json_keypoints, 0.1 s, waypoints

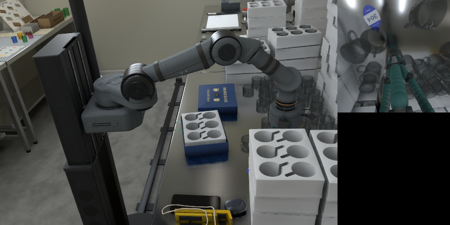R 647 -74 28, -1 0 -100, -66 76 1, 18. Base. Camera 376 -1042 796, -11 86 -50, 99 6 -11
{"arm": {"points": [647.5, -74.1, 147.7, 659.4, -88.3, 27.6, 634.4, -59.4, 27.8]}, "base": [0.0, 0.0, 0.000]}

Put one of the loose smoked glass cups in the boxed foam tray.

{"arm": {"points": [647.4, -74.0, 185.2, 661.2, -90.5, 65.2, 632.6, -57.6, 65.3]}}
